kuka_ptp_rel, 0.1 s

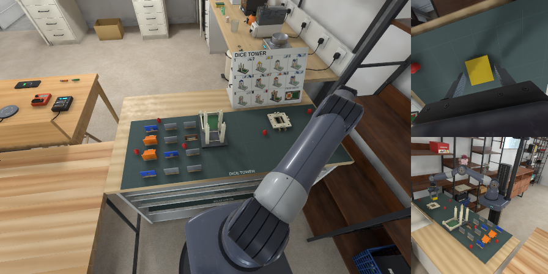R joints 55 78 29 0 74 39, 438 -544 40, 0 1 -100, -100 8 0, 68. Torso joints 530. Base. Camera 13 134 747, 58 -14 -80, -23 -97 0

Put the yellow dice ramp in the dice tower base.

PTP_REL {A1 0.01, A2 0.25, A3 -0.03, A4 0.00, A5 -0.23, A6 -0.01}
